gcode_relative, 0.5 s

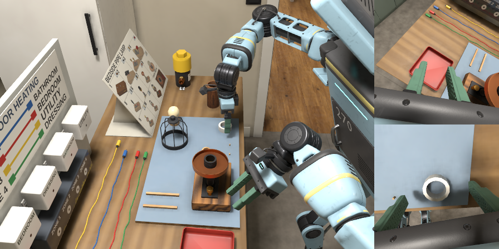R 400 -335 56, 0 0 -100, -12 -99 0, 110. L 506 177 240, 70 7 -71, 9 -100 0, 35. Base. Camera 680 700 927, -10 -76 -64, -99 16 -4

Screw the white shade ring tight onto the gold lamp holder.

T1 G91 G1 X-0.8 Y0.1 Z-15.0 A-0.1 B0.2 C0.0 S71.2
